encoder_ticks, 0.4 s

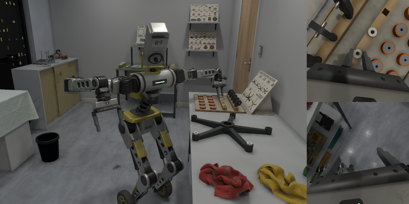R joints 81 112 -65 121 -83 81 11, 317 -470 183, 38 0 -93, 0 -100 0, 110. L joints 109 119 -95 39 -81 96 -101, 46 745 54, 39 -16 -91, -39 -92 0, 26. Torso joints 315. Base. Camera 1245 -947 634, -75 59 -31, 62 79 0
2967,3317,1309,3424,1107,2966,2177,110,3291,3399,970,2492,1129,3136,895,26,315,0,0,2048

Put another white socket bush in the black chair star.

2967,3318,1309,3423,1107,2965,2176,110,3273,3401,994,2503,1130,3147,906,0,315,0,0,2048
